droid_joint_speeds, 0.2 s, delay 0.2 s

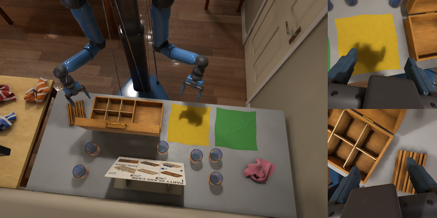R joints 29 -12 123 22 -99 -58, 393 -292 1025, 34 24 -91, 57 -82 1, 91. L joints 48 -9 124 34 -101 -62, 387 378 1065, 53 -24 -82, -42 -91 -1, 94. Torso joints 845. Base. Camera 973 218 2255, -39 0 -92, 1 100 0

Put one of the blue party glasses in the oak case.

[-0.03, -0.01, 0.02, -0.01, 0.01, 0.02, 0.03, 0.02, 0.01, -0.02, 0.01, 0.00, -0.02, 0.00, 0.000, 0.117, -0.209, 0.00]
